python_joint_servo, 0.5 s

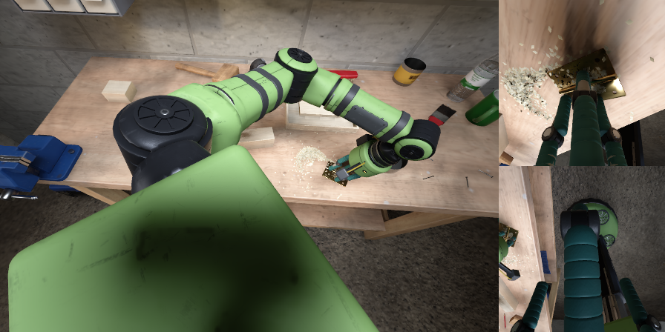R joints 121 41 -99 111 -64 93 -111, 408 -139 280, 0 0 -100, 0 -100 0, 102. L joints 74 25 -91 90 76 -100 91, 453 133 20, -12 27 -96, 40 -87 -30, 30. Torso joints 779. Camera 83 54 549, 25 40 -88, 85 -53 0
right.servo_j([2.117, 0.707, -1.726, 1.929, -1.115, 1.621, -1.940])
right.gripper.move(0.102)
left.servo_j([1.299, 0.430, -1.586, 1.573, 1.327, -1.744, 1.593])
left.gripper.move(0.030)
torso.move(0.779)

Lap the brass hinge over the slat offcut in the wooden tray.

right.servo_j([2.116, 0.706, -1.726, 1.926, -1.115, 1.622, -1.942])
left.servo_j([1.333, 0.316, -1.636, 1.476, 1.247, -1.694, 1.205])
